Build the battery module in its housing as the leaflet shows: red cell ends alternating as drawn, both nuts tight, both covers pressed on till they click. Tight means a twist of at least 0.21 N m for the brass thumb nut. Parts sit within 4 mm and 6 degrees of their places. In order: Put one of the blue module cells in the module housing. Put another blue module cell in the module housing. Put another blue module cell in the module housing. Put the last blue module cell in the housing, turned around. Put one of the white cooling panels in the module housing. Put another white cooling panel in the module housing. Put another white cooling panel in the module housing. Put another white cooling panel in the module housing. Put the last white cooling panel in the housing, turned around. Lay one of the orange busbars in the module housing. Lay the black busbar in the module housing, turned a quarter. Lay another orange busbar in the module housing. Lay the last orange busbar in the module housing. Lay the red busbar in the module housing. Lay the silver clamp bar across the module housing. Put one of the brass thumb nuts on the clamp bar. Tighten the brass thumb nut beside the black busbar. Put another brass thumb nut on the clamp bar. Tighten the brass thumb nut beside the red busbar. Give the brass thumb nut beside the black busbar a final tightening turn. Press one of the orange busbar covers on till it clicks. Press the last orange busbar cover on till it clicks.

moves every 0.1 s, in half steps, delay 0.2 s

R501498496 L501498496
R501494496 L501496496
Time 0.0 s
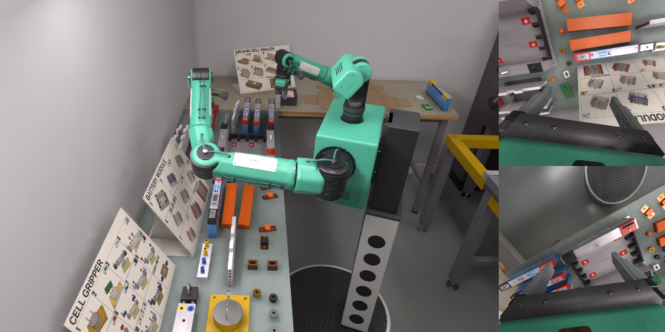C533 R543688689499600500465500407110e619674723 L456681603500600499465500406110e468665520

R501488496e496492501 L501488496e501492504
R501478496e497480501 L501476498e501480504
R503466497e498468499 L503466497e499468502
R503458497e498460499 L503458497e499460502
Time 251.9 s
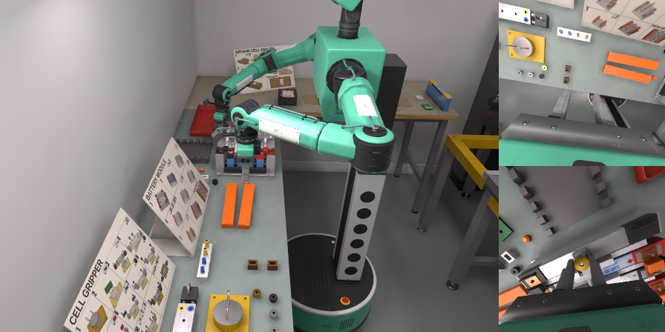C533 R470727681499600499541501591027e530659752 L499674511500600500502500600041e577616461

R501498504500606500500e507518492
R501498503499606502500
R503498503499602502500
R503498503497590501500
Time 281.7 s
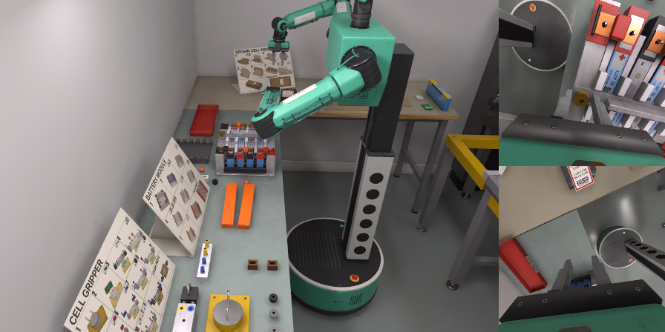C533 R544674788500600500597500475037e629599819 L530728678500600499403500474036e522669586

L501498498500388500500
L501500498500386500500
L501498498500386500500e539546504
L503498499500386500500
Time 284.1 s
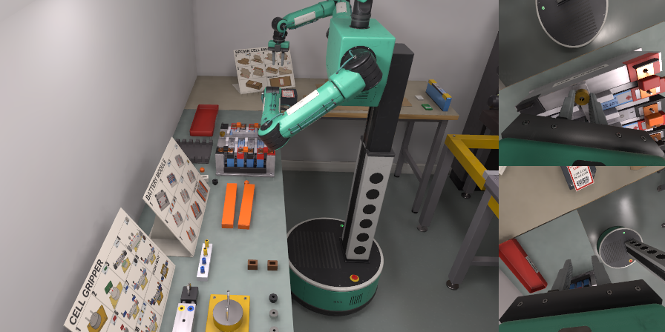C533 R544674788500600500597500475037e629600819 L530729679500600499436500423025e526675586

L503498492500540500500
L503498492500538500500
L503498492497538501500
L503498492497542501500
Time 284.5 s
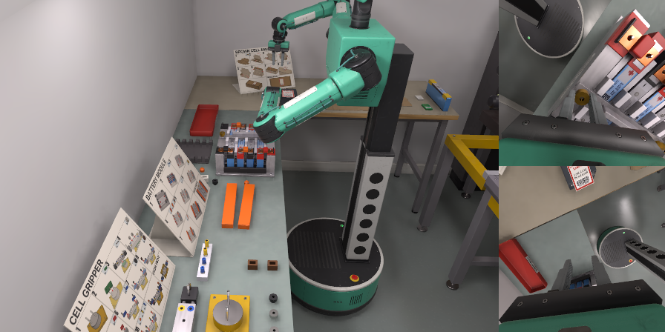C533 R544674788500600500597500475037e629600819 L530729679500600500407500464025e521668586

L503498492500566500500
L503498492499594502500
L503498492499608502500e475450513
L503498492497614501500
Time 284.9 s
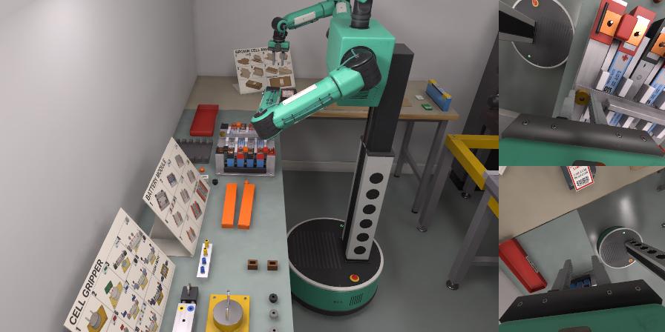C533 R544674788500600500597500475037e629600819 L530729679500600500400500505025e518662587

L503498492499612502500
L501498492499614502500
L501498492499614502500
L500498494499612502500
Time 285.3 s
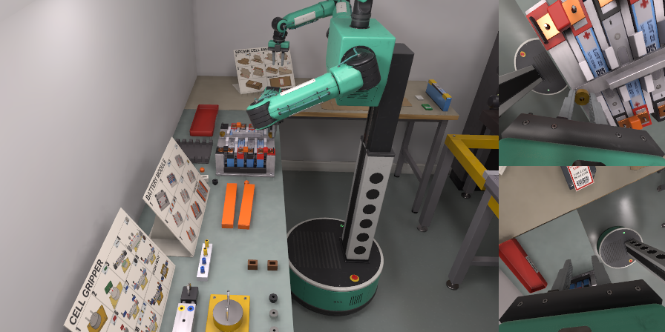C533 R544674788500600500597500475037e629600819 L530729679501600500437500577025e514652589

L500498494501614503500e485456520
L500498494501610503500
L502498494501612503500
L502498494501612503500
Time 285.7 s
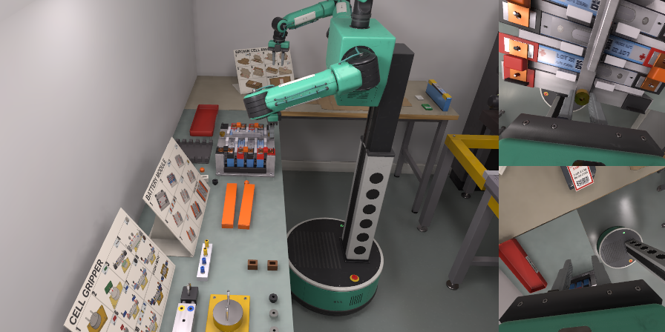C533 R544674788500600500597500475037e629600819 L530729678501600500514500599025e511644592

L502498494501612503500
L501498496500610500500
L503498497500598500500
L503498497500578500500e494470517
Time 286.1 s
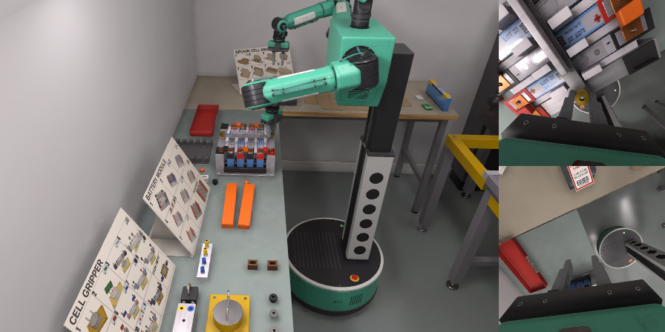C533 R544674788500600500597500475037e629600819 L530729678501600500582500557025e509636596

L503498497500544500500
L503498497500516500500
hold
hold
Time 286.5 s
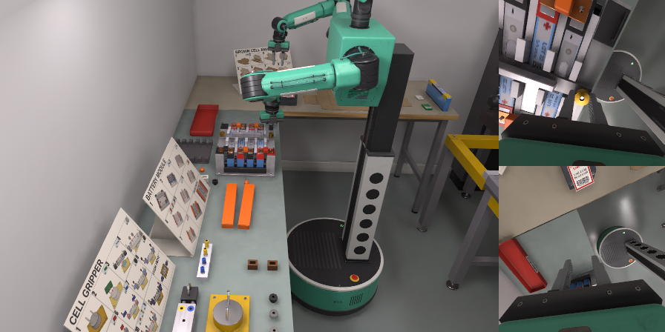C533 R544674788500600500597500475037e629600819 L530729678501600500599500514025e508632598

L503498497500484500515
L503498497500462500511
L503498499500430500500
L503498499500404500500
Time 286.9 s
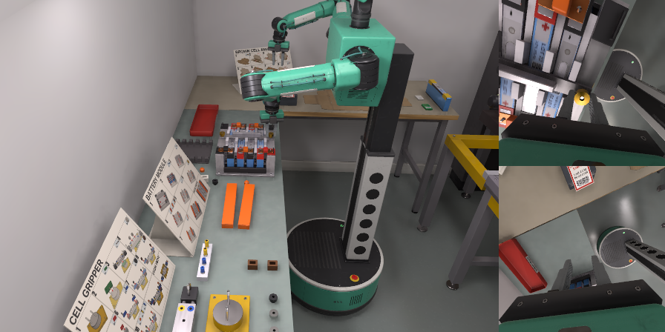C533 R544674788500600500597500475037e629600819 L530729678501600499598500521040e508633597

L503500499500390500500
L503498499500388500500
L501498498499388502500
L501498498499386502500
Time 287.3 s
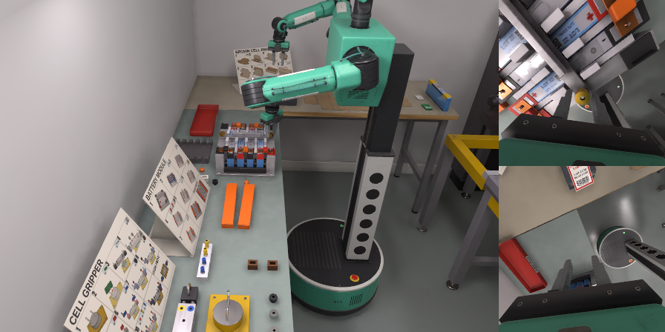C533 R544674788500600500597500475037e629600819 L530729678501600500561499579036e510641593

L503500499500388500500e510534489
L503498499500388500500
L501498498500386500500
L501500496500386500500
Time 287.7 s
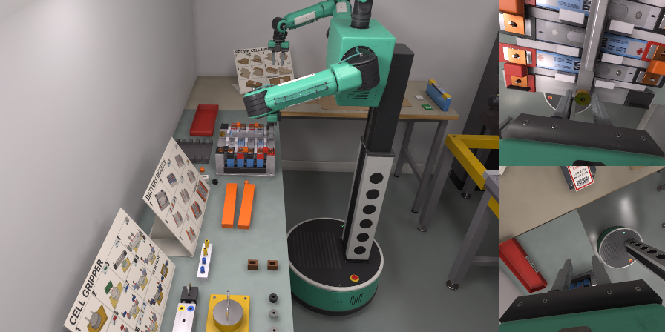C533 R544674788500600500597500475037e629600819 L530729678500600500482500598036e512648590

L501500496500388500500
L503498499500388500500
L503498499500388500500e520540496
L501498498500386500500
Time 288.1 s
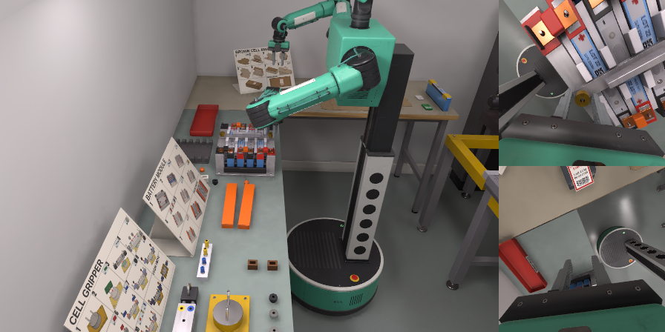C533 R544674788500600500597500475037e629600819 L530728678500600500416500554036e516658587

L501498498500388500500
L503500499500388500500
L503500499500388500500
L503498499500388500500e527544501
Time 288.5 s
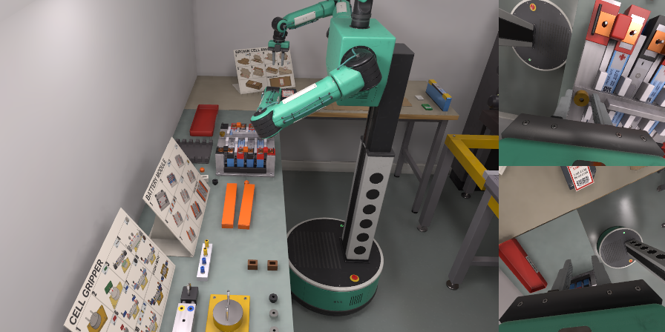C533 R544674788500600500597500475037e629600819 L530728678500600500403500474036e522668586

L501498498500388500500
L501498498500386500500
L503500497500388500500
L503498499500386500500e540546507
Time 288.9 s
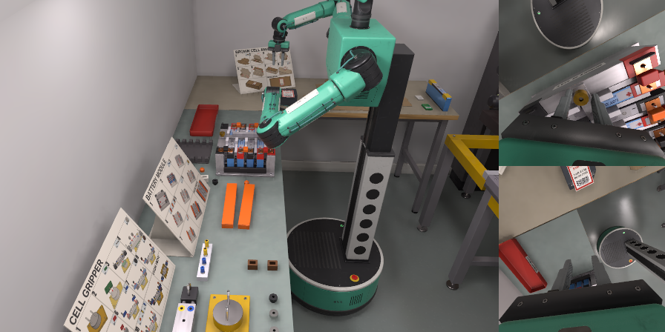C533 R544674788500600500597500475037e629600819 L530728678500600499454499411036e529678585

L503498499500388500500
L501498498500388500500
L501500496500388500500e548546514
L501500496500392500500
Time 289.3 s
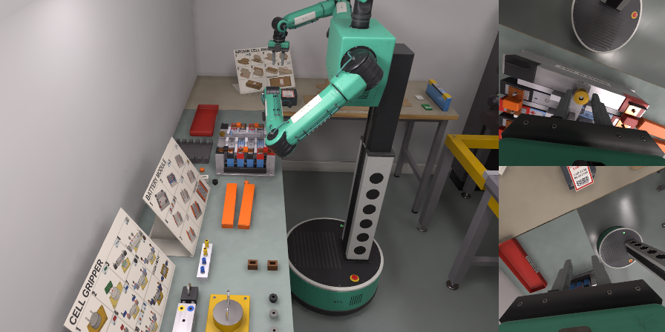C533 R544674788500600500597500475037e629600819 L530728678501600499535499406036e538688587

L503498499499404502500
L503498499499424502482
L503498499500470500500e510508508
L503500499500520500500
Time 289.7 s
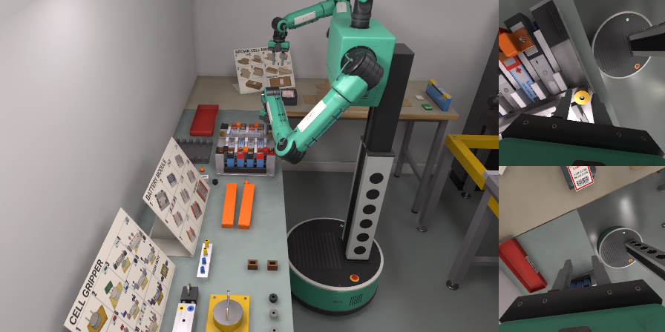C533 R544674788500600500597500475037e629600819 L530728678501600499589499454036e548697590

L503498499500568500500
L503498499500598500500
L503500499502612501500e444450486
L503500497502614501500
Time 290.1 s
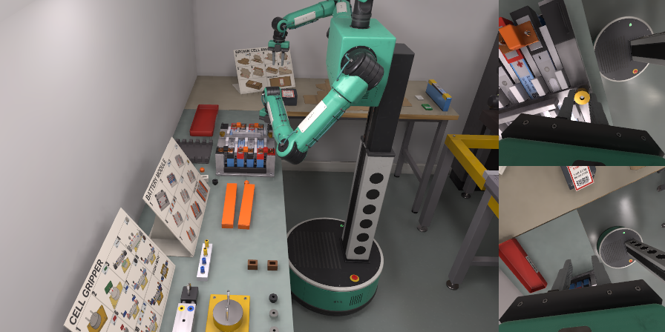C533 R544674788500600500597500475037e629600819 L530728678501600499576499435027e542692588

L503498497499612502500
L506498496499612502500
L506498496500612500500e454446498
L504498495500612500500
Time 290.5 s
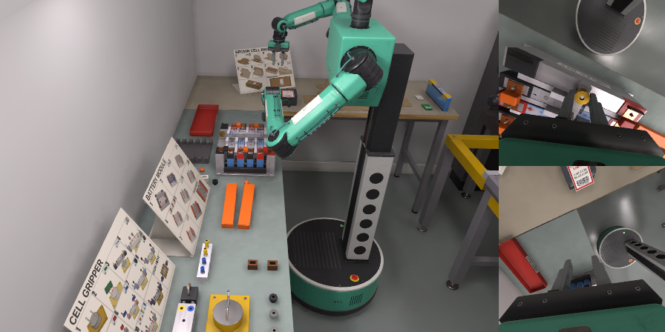C533 R544674788500600500597500475037e629600819 L530729678500600499503499400027e532682586

L502498494500614500490
L501498496497610501500
L501498496499612502500
L501498496499612502500e468448508
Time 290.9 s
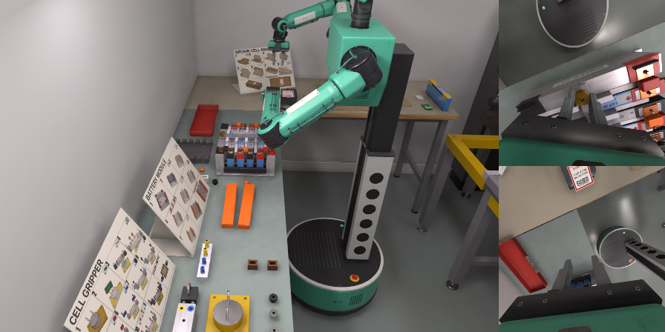C533 R544674788500600500597500475037e629600819 L530729678500600500436500423025e526674585

L502498494499614502500
L502498494499612502500
L502498494499614502500
L504498495499612502500
